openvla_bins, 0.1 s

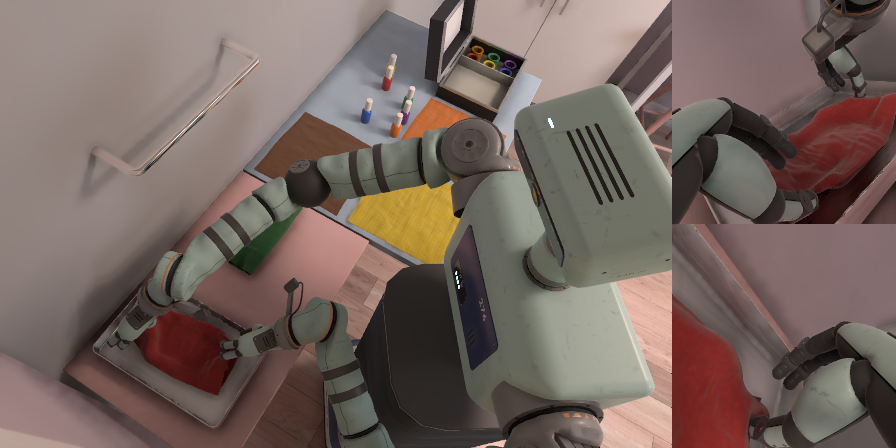R -396 214 904, -36 34 87, -66 56 -49, 36, tips 13 15 105, 18 64 105, 4 64 105. L -200 228 902, -60 16 79, 70 -38 61, 30, tips 12 -18 104, 18 -60 106, 3 -61 105. Base. Camera 969, 11 -50 -86

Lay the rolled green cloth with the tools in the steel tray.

135 124 123 128 128 128 115 128 128 128 128 128 128 128 128 128 128 128 128 128 128 128 96 128 128 128 128 128 128 128 128 128 128 128 128
